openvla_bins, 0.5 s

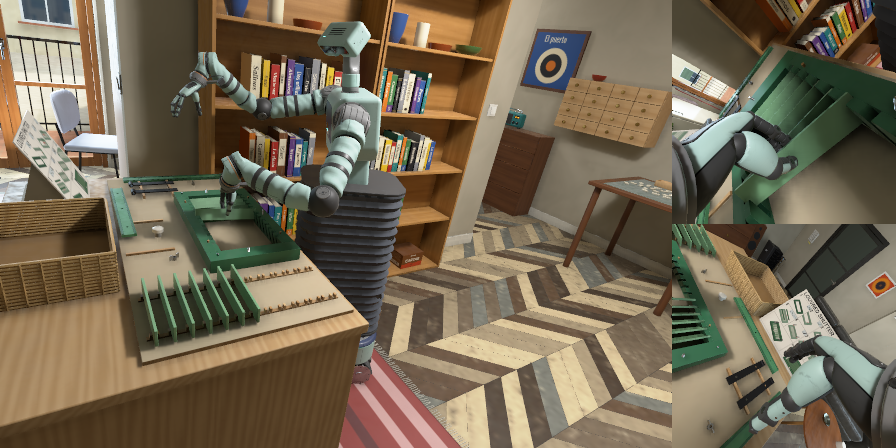R -541 -403 1463, -13 90 41, -61 25 -75, 81, tips 13 -10 103, 18 89 104, 3 90 105. L -362 -40 1329, -13 94 33, 53 35 -77, 4, tips 12 -32 103, 21 -49 107, 5 -48 106. Base. Camera 600, 13 -90 -40

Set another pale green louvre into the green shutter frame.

128 128 127 128 128 128 255 128 128 128 128 128 128 128 128 128 128 129 128 128 128 128 32 128 130 128 128 125 128 128 125 128 128 128 128
